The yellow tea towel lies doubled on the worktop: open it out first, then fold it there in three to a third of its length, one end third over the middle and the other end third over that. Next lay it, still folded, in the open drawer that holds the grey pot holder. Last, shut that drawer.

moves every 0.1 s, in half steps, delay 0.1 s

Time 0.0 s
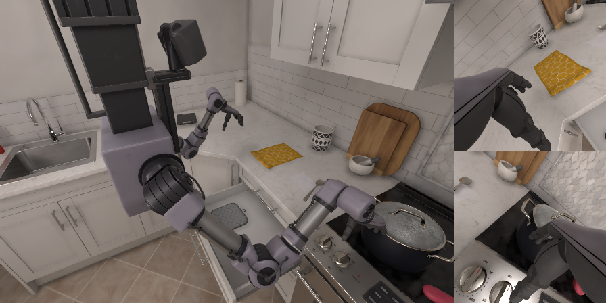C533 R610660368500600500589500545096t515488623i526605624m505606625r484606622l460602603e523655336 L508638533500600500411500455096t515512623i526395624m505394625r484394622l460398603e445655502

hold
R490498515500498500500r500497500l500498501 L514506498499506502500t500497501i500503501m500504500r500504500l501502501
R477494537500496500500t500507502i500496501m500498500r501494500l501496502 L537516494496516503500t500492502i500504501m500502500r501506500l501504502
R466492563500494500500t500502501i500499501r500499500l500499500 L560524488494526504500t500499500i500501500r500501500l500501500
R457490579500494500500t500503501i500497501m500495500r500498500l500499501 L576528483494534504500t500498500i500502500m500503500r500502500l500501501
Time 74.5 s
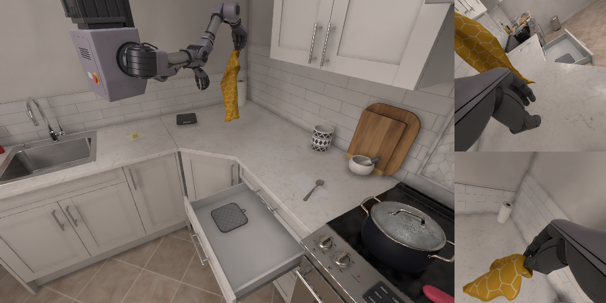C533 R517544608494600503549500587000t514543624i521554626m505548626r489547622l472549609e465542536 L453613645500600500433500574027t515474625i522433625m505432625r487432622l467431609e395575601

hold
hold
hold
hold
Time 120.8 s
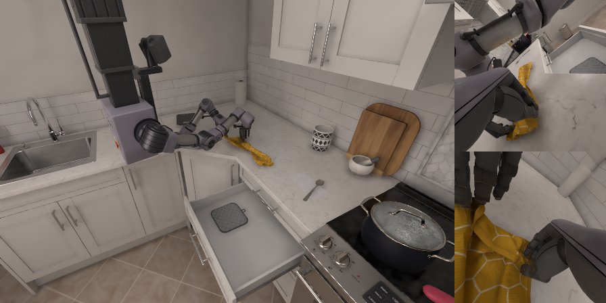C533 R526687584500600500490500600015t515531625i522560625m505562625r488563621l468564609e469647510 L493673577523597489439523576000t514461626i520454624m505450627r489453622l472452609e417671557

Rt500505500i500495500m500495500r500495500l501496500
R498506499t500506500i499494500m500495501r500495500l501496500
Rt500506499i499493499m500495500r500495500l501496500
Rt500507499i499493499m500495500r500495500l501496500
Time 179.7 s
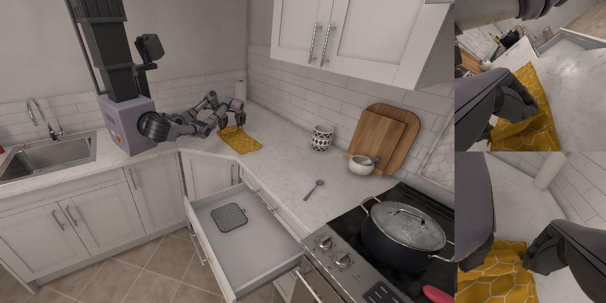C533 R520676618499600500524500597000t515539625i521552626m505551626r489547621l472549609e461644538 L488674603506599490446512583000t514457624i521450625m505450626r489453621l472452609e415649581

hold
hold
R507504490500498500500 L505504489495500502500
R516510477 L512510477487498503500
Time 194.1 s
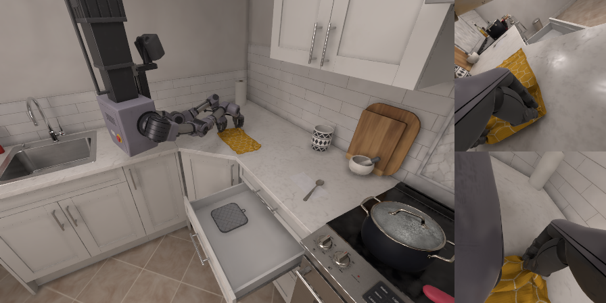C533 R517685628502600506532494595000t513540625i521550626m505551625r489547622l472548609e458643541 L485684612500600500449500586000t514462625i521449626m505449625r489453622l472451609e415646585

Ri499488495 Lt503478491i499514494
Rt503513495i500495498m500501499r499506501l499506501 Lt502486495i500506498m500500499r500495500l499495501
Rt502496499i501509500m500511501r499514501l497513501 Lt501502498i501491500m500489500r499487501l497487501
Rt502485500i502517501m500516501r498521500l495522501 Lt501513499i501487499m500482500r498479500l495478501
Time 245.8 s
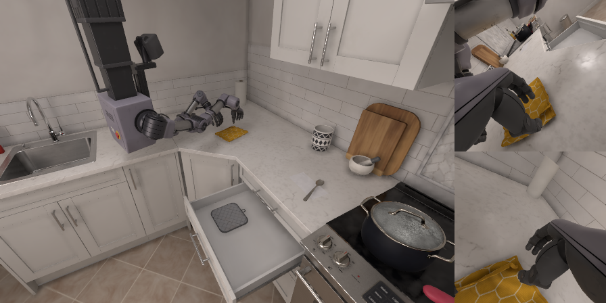C533 R514672632496600508532494595040t515519624i523574625m505574625r487575622l466575609e455640547 L477672614521598495434518573040t515480624i523426626m505425625r487425622l466424609e404664586

hold
R496508500498496499500 L506508496499504506500
R488518501495492497500 L513518493500508513500
R484528501493488496500 L522528489499514520500
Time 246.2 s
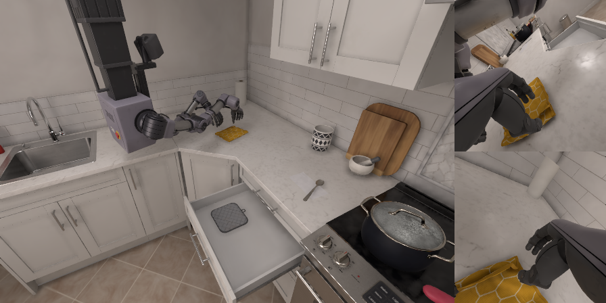C533 R514673632496600507531494595040t515519624i523574625m505574625r487575622l466575609e455640547 L478672614519598494435517574040t515480624i523426626m505425625r487425622l466424609e404663586

R480532499492486494500 L523532485497516523500
R483532498494486495500 L521532486500514522500
R487532500493488496500 L515532488503510517500
R494534499 L511532492509506509500
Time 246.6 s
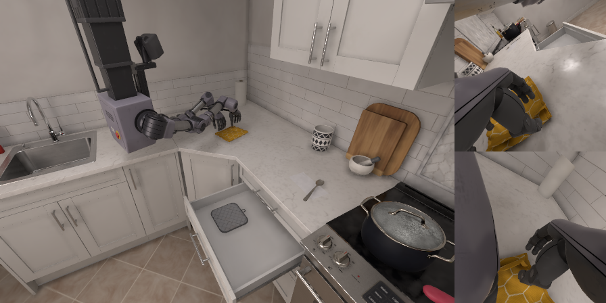C533 R510679632499600502522498598040t515519624i523574625m505574625r487575622l466575609e453641548 L481679611503600492441508580040t515480624i523426626m505425625r487425622l466424609e410655587

R496530500 L505530496511502501500
R498524499 L500522496510500498500
R500516500 L498516499508500497500
hold
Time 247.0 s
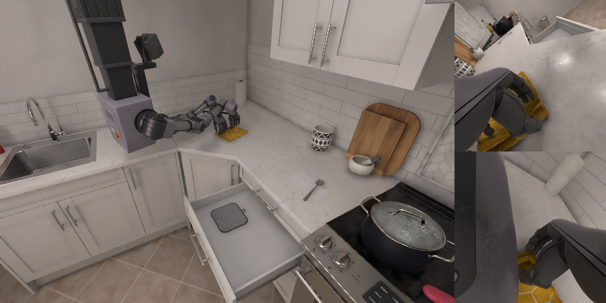C533 R509685631500600500519500598040t515519624i523574625m505574625r487575622l466575609e453641548 L482685610499600498442501582040t515480624i523426626m505425625r487425622l466424609e411655584

hold
hold
hold
R500502500500498500500 L501502498
R500504500 L500504500
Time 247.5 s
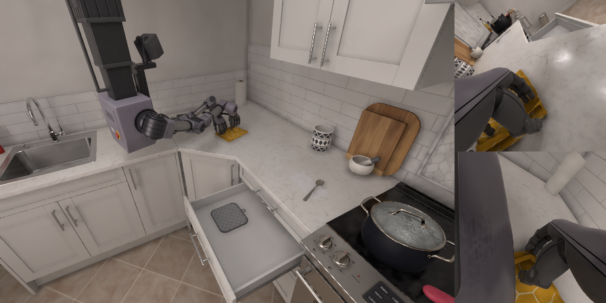C533 R509686632500600500519500598040t515519624i523574625m505574625r487575622l466575609e453641548 L482686610500600500443500582040t515480624i523426626m505425625r487425622l466424609e411656583

R500506500 L500506500
R500506500 L500508500
R500506500 L500508500
R500506500t500503500i500498500m500498500r500498500l500498500 L500506500t500499500i500502500m500502500r500502500l500501500
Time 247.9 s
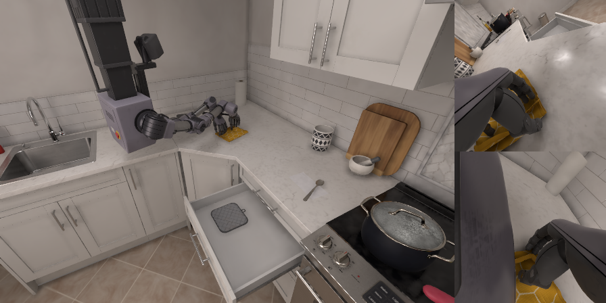C533 R509687632500600500518500598040t515519624i523574625m505574625r487575622l466575609e453641548 L483687610500600500443500582039t515480624i523426625m505426625r487425622l466424609e411656583

R501506498t500506500i500495500m500495500r500495500l501495500 L500508500t500496500i500505500m500505500r500505500l501504500
R500508496l501495500 L499508497m500505500r500505500
Rt500505500i500495500m500495500r500495500l501495500 L499506497t500496500i500505500m500505500r500505500l501504500
R498508495t500504500i500495500m500495500r500495500l501495500 L499506497501498503500t500496500i500505500m500505500r500505500l501505500
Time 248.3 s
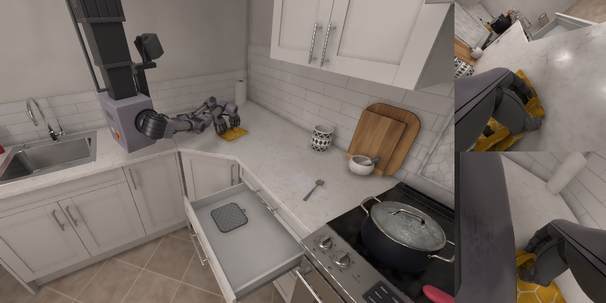C533 R509687631500600500518500598032t515523624i523570625m505569625r487570622l467570609e454641548 L483687610501600500443501582032t515477624i523430625m505430625r487430622l467428609e411656583

R498508495t500504500i500495500m500495500r500495500l501495500 Li500505500m500505500r500505500l501505500
Rt500505500i500495500m500495500r500495500l501495500 L499508497t500496500i500505500m500505500r500505500l501505500
R500508496t500505500i500495500m500495500r500495500l501495500 Lt500496500i500505500m500505500r500505500l501505500
R498506495t500505500i500495500m500495500r500495500l501496500 L497506496t500496500i500504500m500505500r500505500l501505500
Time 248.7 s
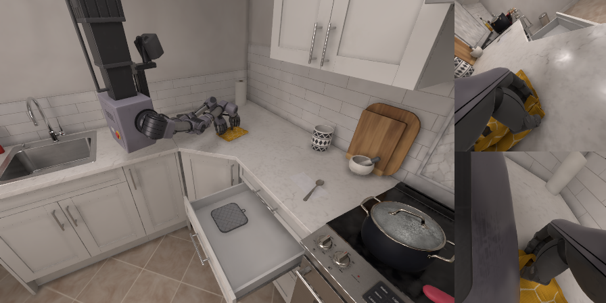C533 R510687631500600500518500598022t515526625i522564625m505563625r488564622l468564609e453642547 L484687609500600500442500581022t515473624i522436625m505436625r488437622l468434609e411656583

R498506495t499506500i500495500m500495500r500495500l501495500 Lt500496500i500504500m500505500r500505500l501505500
R498508495t499506500i500495500m500495500r500495500l501495500 L499506497t500496500i500504500m500505500r500505500l501506500
R500508496t499506500i499495500m500495500r500495500l501495500 L499506497t500496500i500504500m500505500r500505500l501506500
R500508496t500507499i499494500m500495500r500495500l501495500 Lt500496500i500504500m500505500r500506500l501506500
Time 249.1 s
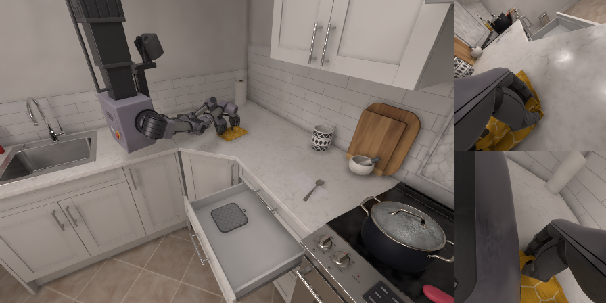C533 R510687630500600500518500598010t516531625i521557626m505556625r488556622l470557609e453643547 L484687609500600500442500581010t515468624i521442625m505443625r488444622l470442610e411655582

R500508496i499494500m500495500r500494500l501495500 L499508497t500495500i500504500m500505500r501506500l501506500
Rt499502499i499494499m500495500r501494500l501495500 Lt500495500i500504500m500505500r501506500l501506500
R499506497i499494499m500495500r501494500l501495500 L496506498t500494500i500504501m500506500r500505500l501506500
Rt499503499 Lt501493499i500504500m500506499
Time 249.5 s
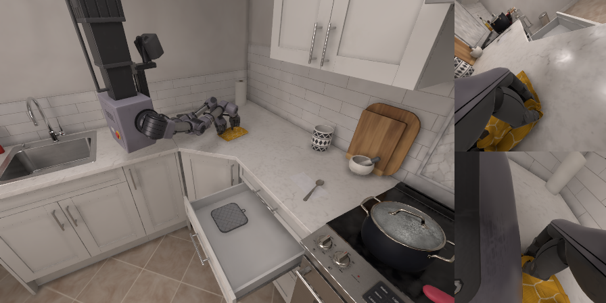C533 R510687630500600500518500598003t516533625i521550625m505550626r489549622l471550610e453644547 L484687608500600500442500581003t514465625i521447626m505449626r489451622l471450610e412655582

Rt500511497i500496498m500499498 Lt501492499i499506499m500505499
Rt501519495i499492497m500497498 Lt501491498m500503499
Rt502524492i499489495m500496497 L496508500t502483495i499509497m500505497
Lt503475491i499513495m500508496
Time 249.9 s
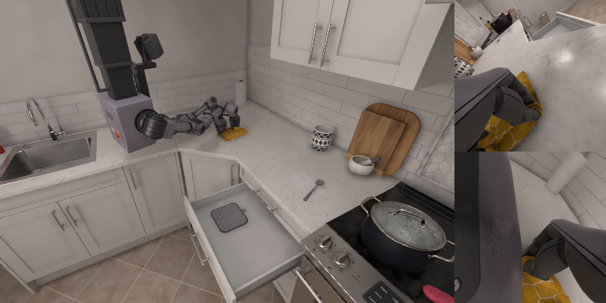C533 R510687630500600500518500598001t516535625i521550626m505551625r489547622l472549609e453644547 L484687608500600500442500581000t514465626i521449626m505450626r489453622l472452610e412655582

Ri499488495m500494497 Lt504473490i499513495
Lt504474490
Li499513495m500508496
R499504497 L496506498t504474490
R501492494500502500500 L496494498496502498500
R505478489500506500500 L497482496491504495500
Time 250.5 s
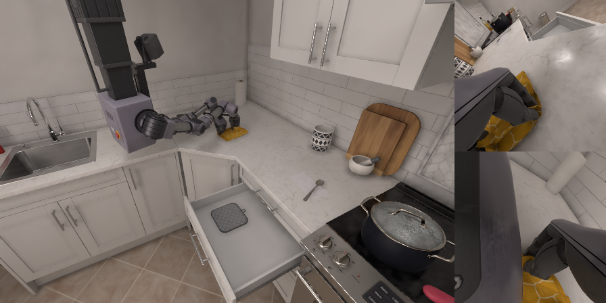C533 R510687629500600500518500598001t516535625i521550626m505551625r489547622l472549609e453644547 L484687608500600500442500581000t513464626i521449626m505450626r489453622l472452610e412655582

R510464485503508499500 L501466498488504492500
R514456487503508499500 L503458499488504492500
R511464488500508500500 L503466499489502495500
R506474492 L501478498493502496500
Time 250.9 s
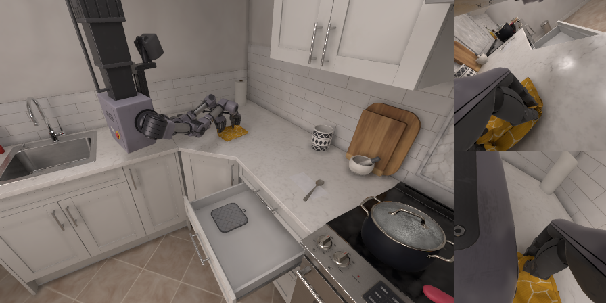C533 R511681627500600501523499597001t516535625i521551626m505551625r489547622l472549609e453646546 L484681607505600493444508583000t513464626i521449626m505450626r489453622l472452610e411655585

R502490496 L500490500
L501496498498500499500
hold
hold
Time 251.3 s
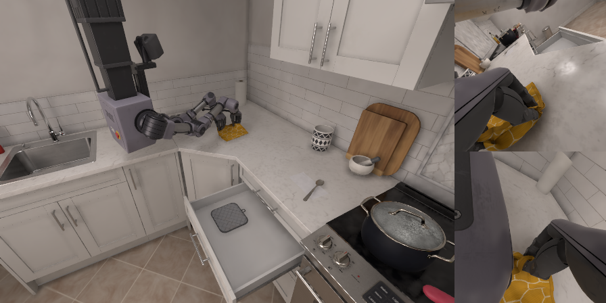C533 R512678626500600501525499597001t516535625i521551626m505551625r489547622l472549609e453645546 L485678607506599490445512583000t513464626i521449626m505450626r489453622l472452610e411654586

hold
R505482491500504500500 L503482495496498500500
R510460480500506500500 L505460489490496497500
R516442472500508500500 L508442484487494495500
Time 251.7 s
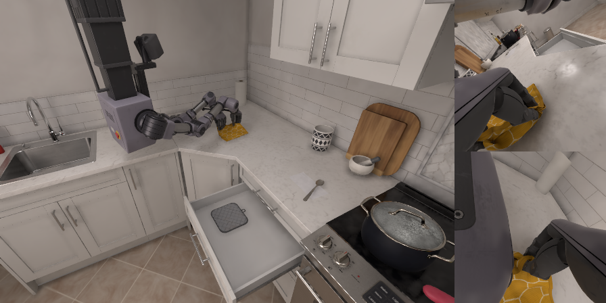C533 R513675624500600501527499596001t515535625i521551626m505551625r489547622l472549609e453646546 L485676606507599488444514582000t513464626i521449626m505450626r489453622l472452610e411654586

R518436469500508500500 L510436480484492496500
R518432464498508499500 L511432479481492497500
R520430465497508501500 L511432479481492497500
R520428465499508502500 L511430479482492495500
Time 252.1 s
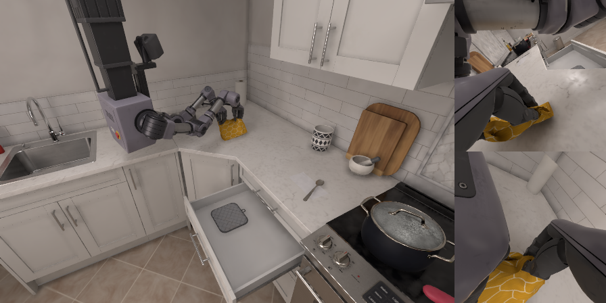C533 R516662618501600500532500595001t515535625i521551626m505551625r489547622l472549609e455645545 L487662602510597477441525577000t513464625i521449626m505450626r489453622l472452610e412651587

R519432467500508500500 L511432479484492496500
R514448473500508500500 L509448482486494497500
R509462482 L506464488490496497500
R507480490 L503482495494498499500m500509496
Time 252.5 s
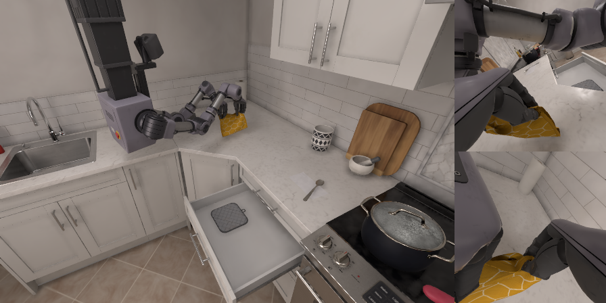C533 R520649611500600500537500593001t515535625i521551626m505551625r489547622l472549609e459641545 L489649597514593467438534570000t513464625i521449626m505450626r489452622l472452610e414648588

hold
hold
hold
hold
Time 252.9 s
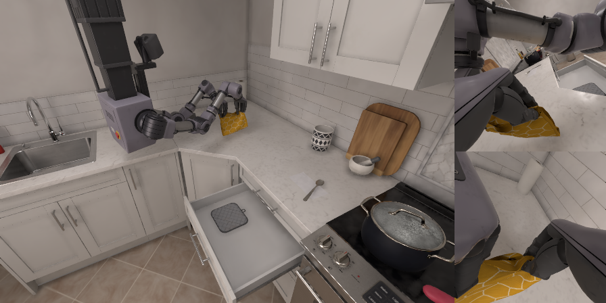C533 R520648611500600500537500593001t515535625i521551626m505551625r489547622l472549609e460640544 L490648597514593466437535570000t513464625i521449626m505450627r489452622l472452610e414648589

L500500500t504474490
hold
hold
R500500500
